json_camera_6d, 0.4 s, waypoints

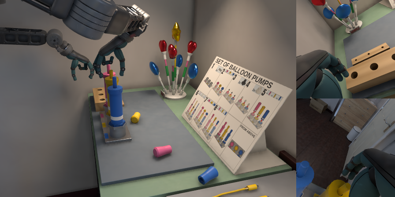R -139 -95 975, 1 92 38, -99 7 -14, 61, tips 15 9 124, 24 84 126, 6 84 125, -10 40 66. L -322 -107 1281, 1 93 38, -90 17 -40, 61, tips 15 -9 125, 23 -84 126, 6 -85 126, -10 -40 66. Base. Camera 1285, -1 -92 -38
{"right": {"position": [-0.139, -0.095, 0.975], "rotation": [0.152, 0.377, -0.914, -0.988, 0.070, -0.136], "gripper": 0.061, "thumb": [0.015, 0.009, 0.124], "index": [0.024, 0.084, 0.126], "middle": [0.006, 0.084, 0.125], "ring": [-0.010, 0.040, 0.066]}, "left": {"position": [-0.322, -0.107, 1.281], "rotation": [0.440, 0.338, -0.832, -0.898, 0.172, -0.405], "gripper": 0.061, "thumb": [0.015, -0.009, 0.125], "index": [0.023, -0.084, 0.126], "middle": [0.006, -0.085, 0.126], "ring": [-0.010, -0.040, 0.066]}, "base": [0.000, 0.000, 0.000]}

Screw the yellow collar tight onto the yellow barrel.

{"right": {"position": [-0.138, -0.075, 0.984], "rotation": [0.153, 0.378, -0.913, -0.988, 0.072, -0.136], "gripper": 0.061, "thumb": [0.015, 0.009, 0.124], "index": [0.024, 0.085, 0.126], "middle": [0.006, 0.084, 0.125], "ring": [-0.010, 0.040, 0.066]}, "left": {"position": [-0.322, -0.107, 1.281], "rotation": [0.440, 0.338, -0.832, -0.898, 0.172, -0.404], "gripper": 0.061, "thumb": [0.015, -0.008, 0.125], "index": [0.023, -0.085, 0.126], "middle": [0.006, -0.084, 0.126], "ring": [-0.010, -0.040, 0.066]}, "base": [0.000, 0.000, 0.000]}
